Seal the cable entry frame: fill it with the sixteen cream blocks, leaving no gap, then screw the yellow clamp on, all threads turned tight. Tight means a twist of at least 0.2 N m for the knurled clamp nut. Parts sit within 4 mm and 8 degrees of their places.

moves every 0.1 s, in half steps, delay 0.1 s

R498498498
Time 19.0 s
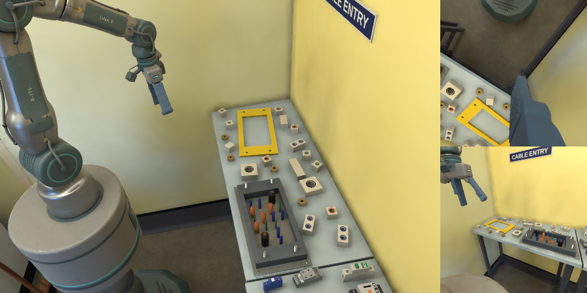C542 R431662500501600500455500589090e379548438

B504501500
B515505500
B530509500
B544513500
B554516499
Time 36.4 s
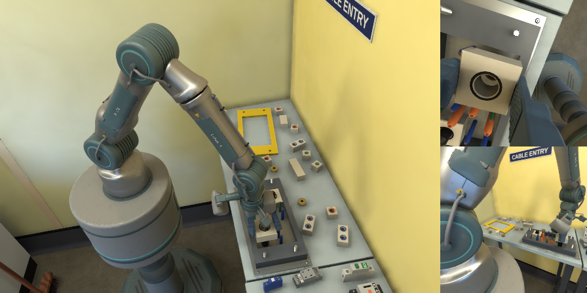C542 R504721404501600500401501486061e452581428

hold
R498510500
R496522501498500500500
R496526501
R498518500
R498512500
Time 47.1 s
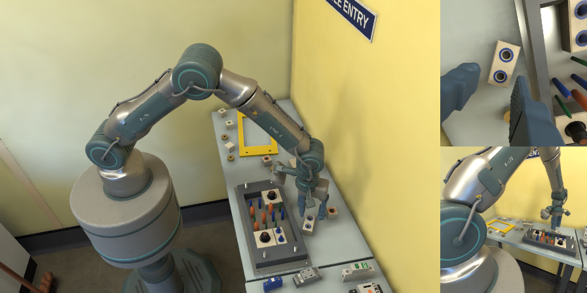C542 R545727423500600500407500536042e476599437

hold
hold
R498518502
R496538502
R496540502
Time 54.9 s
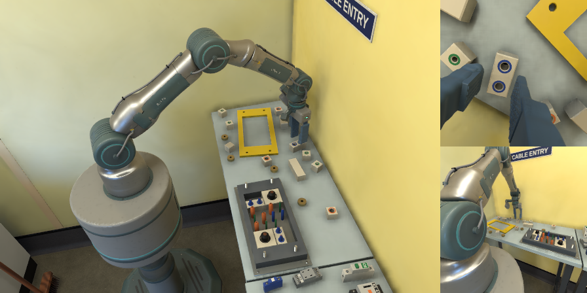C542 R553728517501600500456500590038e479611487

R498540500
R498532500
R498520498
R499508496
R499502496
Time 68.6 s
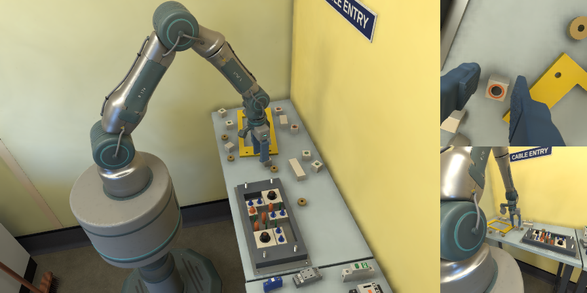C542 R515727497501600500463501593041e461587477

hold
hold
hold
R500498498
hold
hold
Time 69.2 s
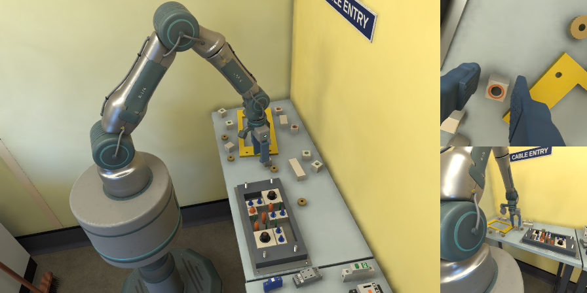C542 R515728497501600500464500593041e461587477

hold
R498518500
R498536500
R498540500
R498528498
R499514496
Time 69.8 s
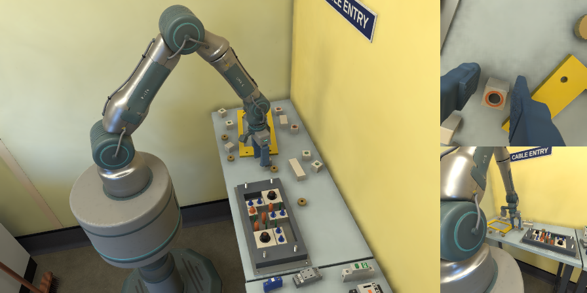C542 R515734497501600500464500593041e465591478

R499506494
hold
hold
R498498498500500500460
hold
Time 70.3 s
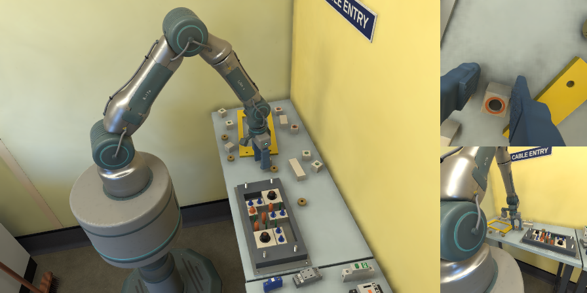C542 R515736496501600500464500593041e466592478

hold
hold
R498492500
R498472500
R498448498
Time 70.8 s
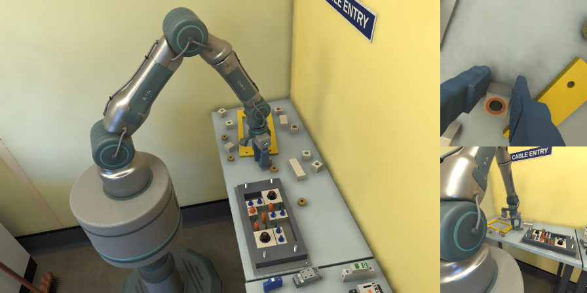C542 R515735496501600500464500593029e465591478

R496422486500502500500
R494412469500504500500
R486430437500506500500
R478460410500508502500
R474484394500510502500
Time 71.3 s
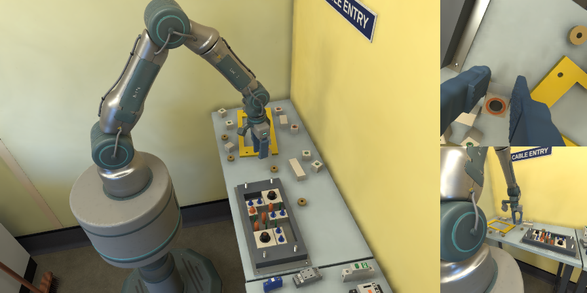C542 R514719489501600501466500594029e456581471

R476494388500512502500
R474498388498512500500
R474498388498510500500
R474498390498510500500
R474500390498512500500
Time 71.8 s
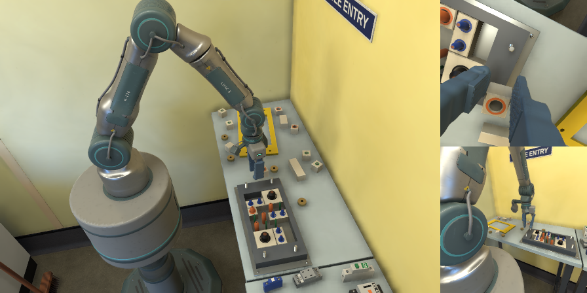C542 R508717461501600502475499597029e451577457

R474500388498512500500
R476498388498510500500
R474498390498508500500
R475502396498506500500
R479508414498504500500
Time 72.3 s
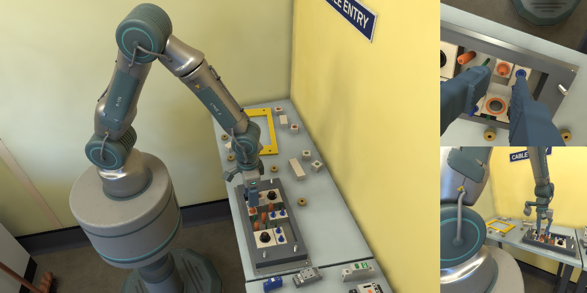C542 R502717430500600502484498599029e448576440

R486514435
R492510467498502500500
hold
R496498501
hold
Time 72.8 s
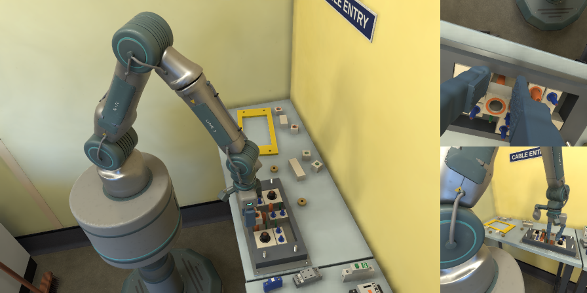C542 R500720419500600501486499599029e449577436

hold
hold
R498514500500500498500
R498532500498500498500
R498540500
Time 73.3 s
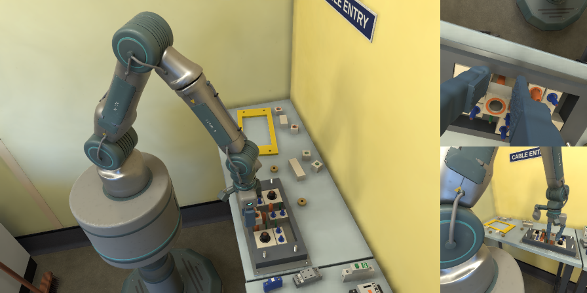C542 R500722419501600501486499599029e451579435

R498534500
R496526501
R496520501
R498514500
R498510500500500500510
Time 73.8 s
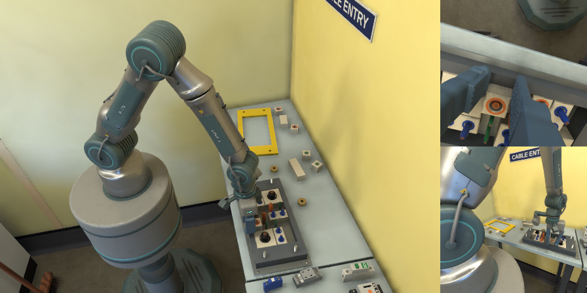C542 R500730418501600500486500599029e457582433

R498504502500500500508
R497498504
R497496504
hold
hold
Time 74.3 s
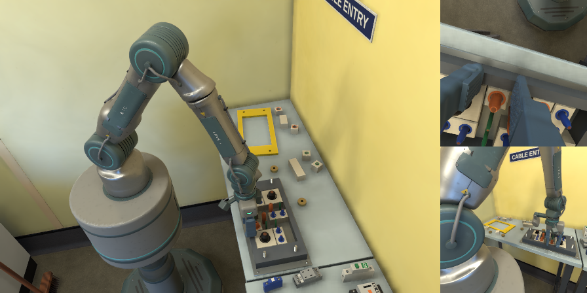C542 R500731419501600500486500599037e457583433

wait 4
R496498502
hold
hold
hold
R498472500
R499450504
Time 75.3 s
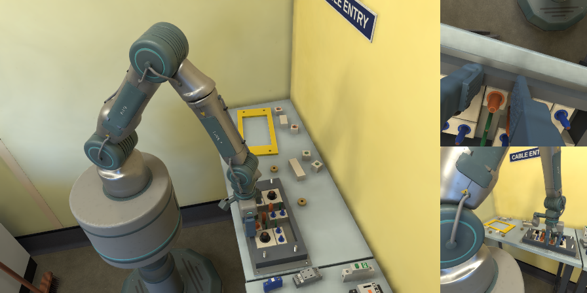C542 R500730419501600501486500599037e456582434

R500446518500496498500
R507462537500490500504
R517478566500484500500
R523488590500480500500
R526494606500474500500
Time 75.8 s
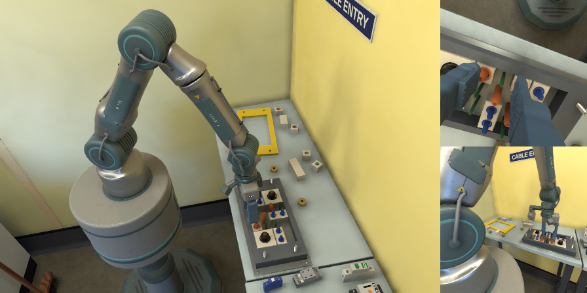C542 R503721432501600500477500597041e452577442

R526496610500470500500
R526498610502468500500
R526498610502468500500
R528498609502466500500
R528498611502464500500
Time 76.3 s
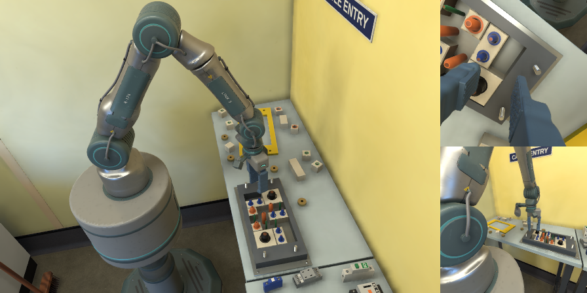C542 R510721460501600500451501587041e455579457

R528498611502462500500
R528498611502462500500
R526500610502462500500
R526500608502460500500
R526498608502460500500
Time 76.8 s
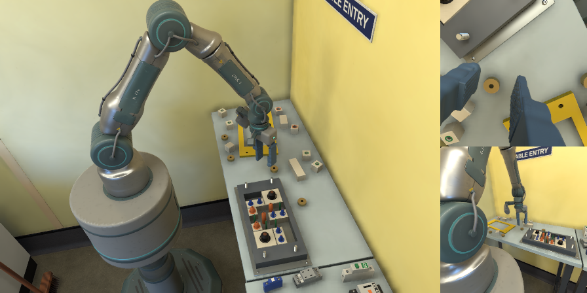C542 R517721488500600500424500565041e459583471

R528498607502460500500
R528498607502462500500
R528498607502462500500
R528498607502462500500
R528498607502462500500
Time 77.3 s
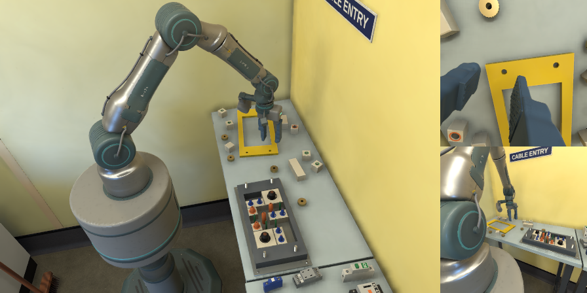C542 R524721516500600500407500536041e462591485

R528498609502464498500
R528498609502464498500
R528498609502466500500
R530498607502468500500
R530498607502470498500
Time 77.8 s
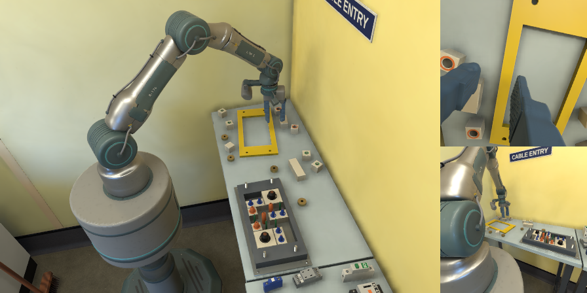C542 R531721541500600500400500508041e465600497

R528500607502472498500
R527506605502474500500
R526514597502478500500
R519528574
R512534549502496498500
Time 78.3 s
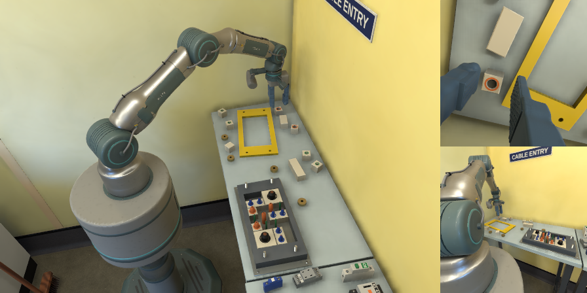C542 R538724570500600500401500485041e470624513

R505524522
hold
hold
R499496496
R500502498
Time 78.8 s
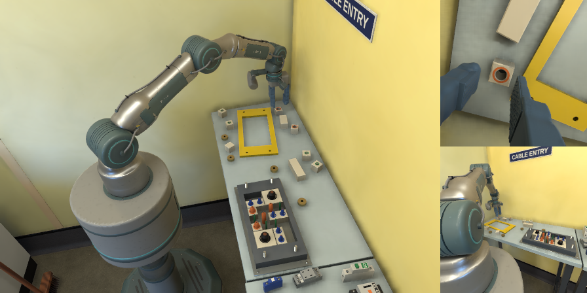C542 R539727573501600500401501485041e471628515

R500520498
R499536496
R499536496
R499524496
R500512498
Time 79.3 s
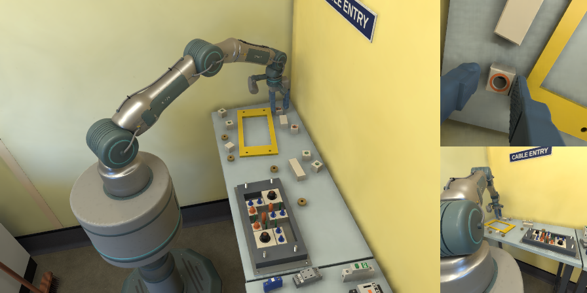C542 R539734573501600500401501485041e472632516

R504504498
R504500498
hold
hold
R498496496500500500460
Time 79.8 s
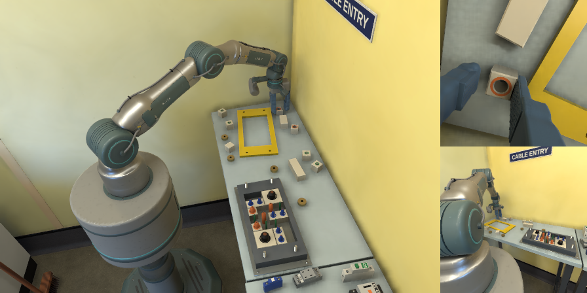C542 R540735573501600501401501485041e472633516

hold
hold
hold
hold
hold
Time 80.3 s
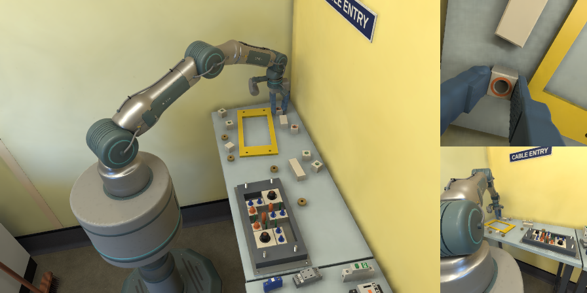C542 R540735573501600500401501485029e472633516

R498484498
R500458498
R498428488500506500500
R494408470500514500500
R489416443500522500500
R485444411500528502500
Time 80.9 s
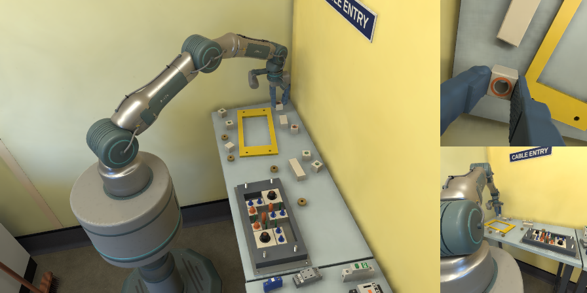C542 R540721570501600501400501491029e469620512

R480476388500534502500
R481492379500538502500
R479496382498538500500
R479498386498538500500
R480496390498540500500
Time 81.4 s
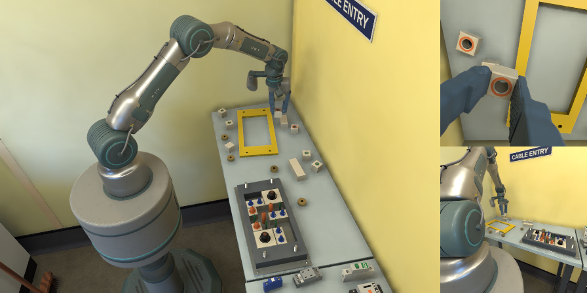C542 R535717542501600501402501522029e466601496

R480496392498542502500
R480496394498540502500
R481498398500540500500
R481498398500540500500
R481496398498540500500
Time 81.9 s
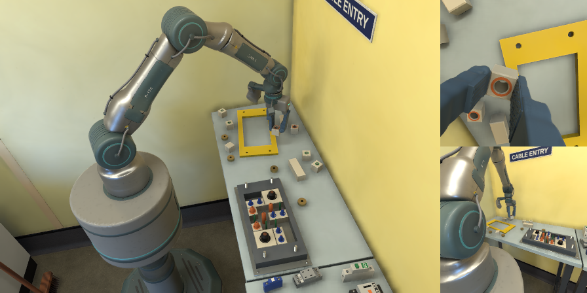C542 R531717515501600501417500556029e464591482

R481496398498540502500
R481498400498540500500
R481498398500540500500
R480496394500540500500
R480496390500540500500
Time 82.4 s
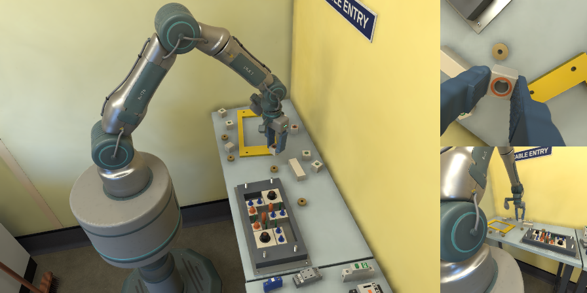C542 R527717488500600502442499581029e461585469

R480498388498540500500
R479498386498540500500
R479498384498538500500
R477498384498534500500
R479500386498530500500
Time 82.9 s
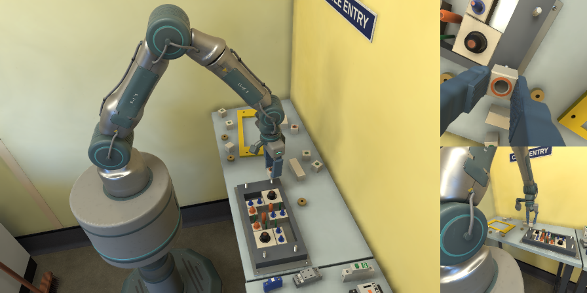C542 R523717462501600502471498596029e459582457

R481502400498522500500
R484508419
R489510449498502500500
R495506476
hold
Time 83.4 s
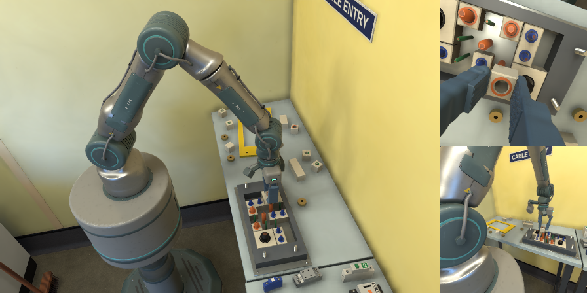C542 R519719438500600502486498599029e459582445

hold
hold
R498512500
R500524500500500498500
R500528500
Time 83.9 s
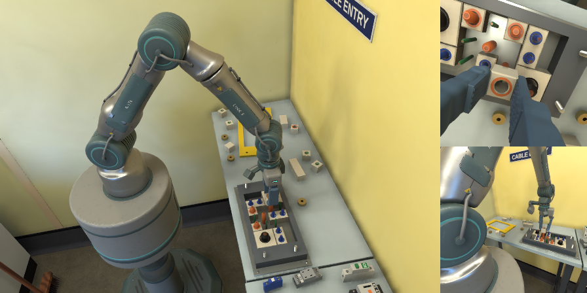C542 R519721437500600501486499599029e461583445

R498520502
R496514502
R496508502500500500510
R496502502500500500508
R497498504
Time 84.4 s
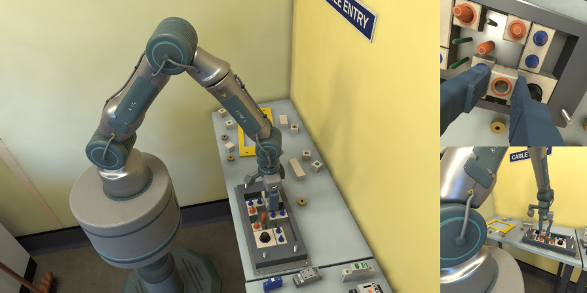C542 R519726437501600501486499599034e463585445

hold
hold
hold
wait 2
R502480512500496500500
R508466529500492500504
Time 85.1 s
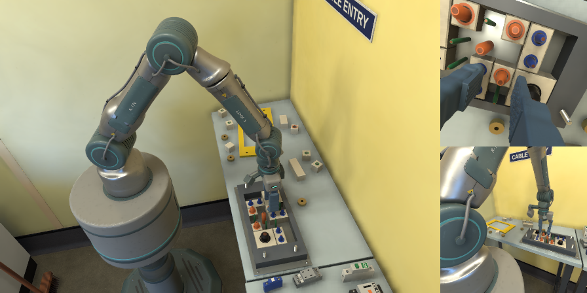C542 R519726438501600501486499599038e462585445

R518468560500484500500
R525484586500476500500
R531494601500468500500
R533498605500464500500
R531498603500464500500
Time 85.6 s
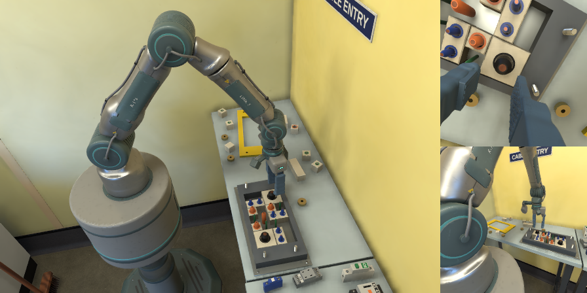C542 R526721457501600501467500594042e464585456

R531498599500464498500
R528496597502462498500
R528498595502462500500
R528496593502462500500
R528498593500462500500
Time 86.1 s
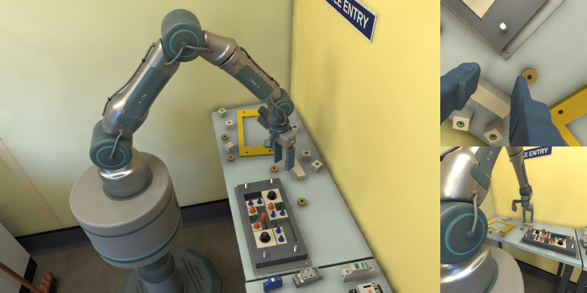C542 R534721482500600500438500578042e467590469

R528498593500462500500
R530498595502462500500
R530498597502462500500
R531496599502462498500
R531498603500464498500
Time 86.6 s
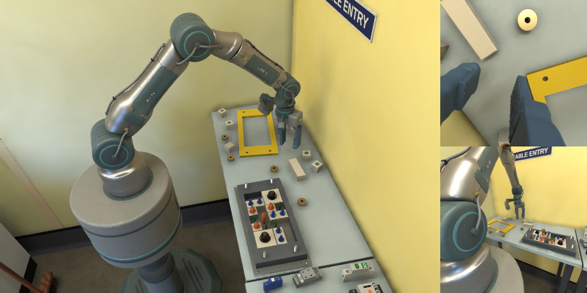C542 R541721507500600500415500552042e472599482

R533500605500466498500
R533506603502470500500
R530514593502474500500
R523526570502484500500
R514534547502492498500
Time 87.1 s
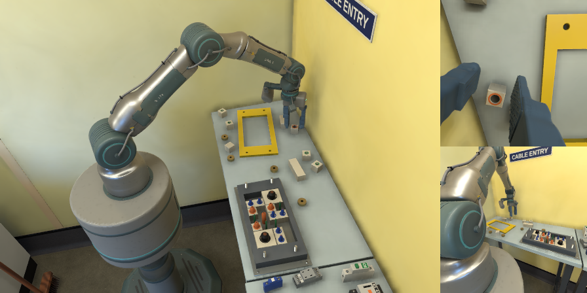C542 R550723532500600500404500527042e476613495

R507524521
hold
hold
hold
hold
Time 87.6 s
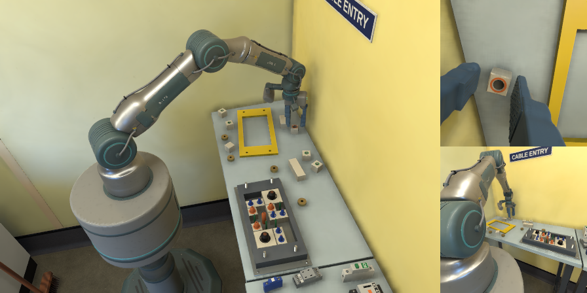C542 R551727537501600500403501526042e477616497

hold
hold
R500498498
hold
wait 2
R496518499
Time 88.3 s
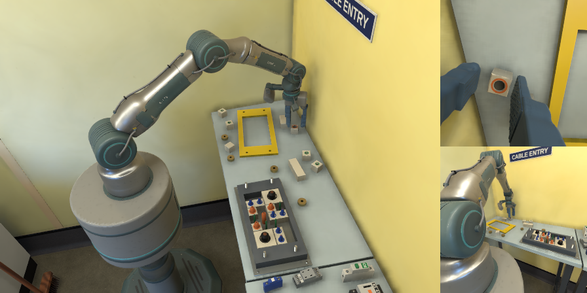C542 R552727537501600500403501526042e478616497

R496536497
R496540497
R500526498
R502514498
R504504498
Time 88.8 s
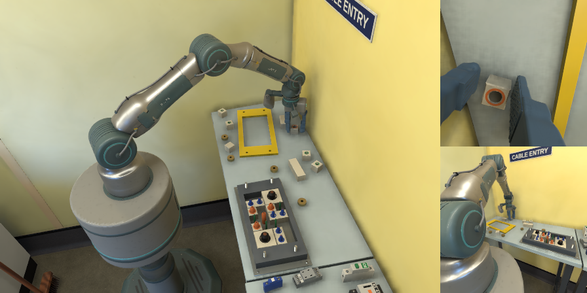C542 R551735536501600500403501526042e479621498

hold
R500498498
R498498500500500500460
hold
hold
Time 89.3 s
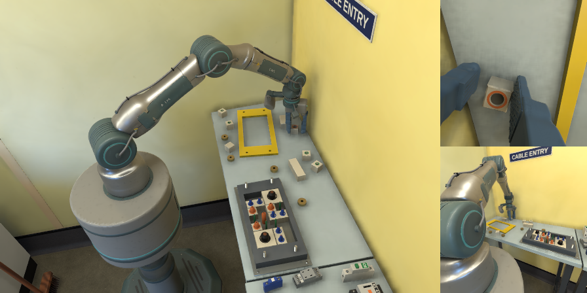C542 R552735536501600500403501526039e480621498

hold
hold
hold
R498492498
R498472498
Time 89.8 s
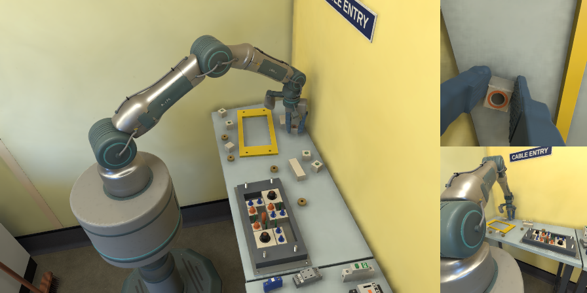C542 R552735536501600500403501526029e480621498

R498446496500502500500
R494420485500508500500
R486410466500514500500
R474428437500522500500
R462460410500528502500
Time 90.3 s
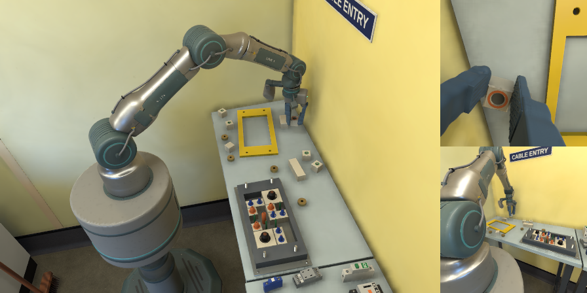C542 R549718530502600501406501535029e474607492

R456486395500530502500
R454494391498532502500
R452496391498536502500
R452496393498538502500
R454498393500538500500
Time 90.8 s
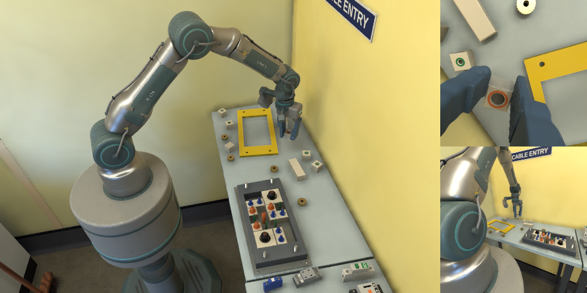C542 R538717502500600501421500561029e468593478

R454498393500538500500
R454498391498538500500
R454496393498538502500
R454496395498538502500
R454496395500538500500
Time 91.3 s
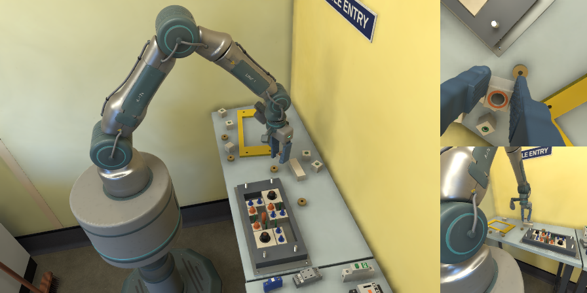C542 R528717475500600501446499584029e462585463

R452498393500538500500
R452498393498536500500
R454498395498532500500
R454496395498530500500
R455498397498528500500
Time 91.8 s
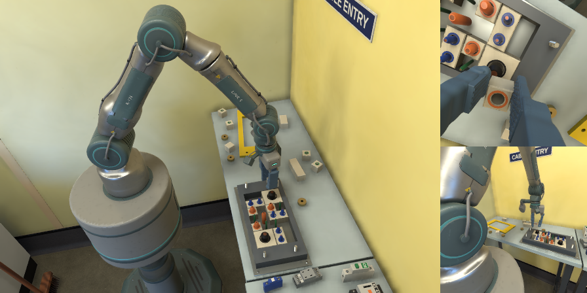C542 R516717447501600502474498597029e456579450

R457500401498524500500
R463508418498514500500
R472512437498506500500
R484508466
hold
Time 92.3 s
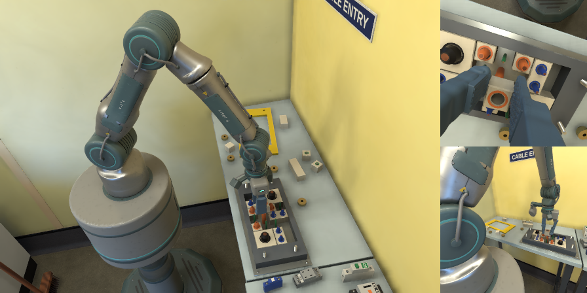C542 R509719428501600501486499599029e453579441

hold
R498498502500500500500
hold
hold
hold
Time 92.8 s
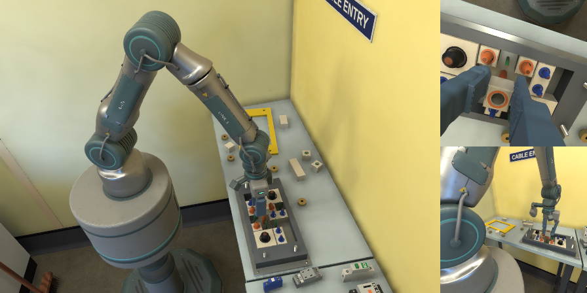C542 R509719428501600501486499599029e453579440

hold
R498496502
R497496504
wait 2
R498498500
hold
R498508500
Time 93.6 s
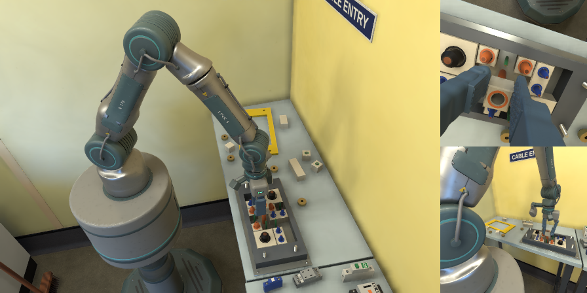C542 R509719428501600501486499599029e453579440

R498526500
R498532500
R498524500
R496510502500500500510
R497502504500500498508
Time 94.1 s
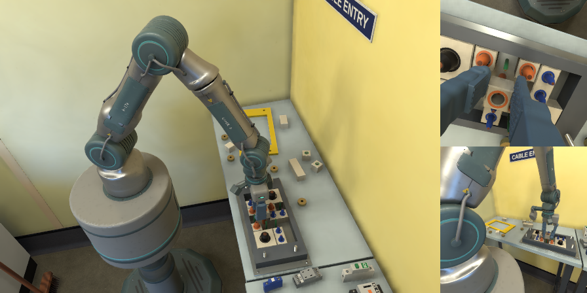C542 R509726428501600501486499599029e458582439

hold
R497496504500500500500
hold
hold
R498498500
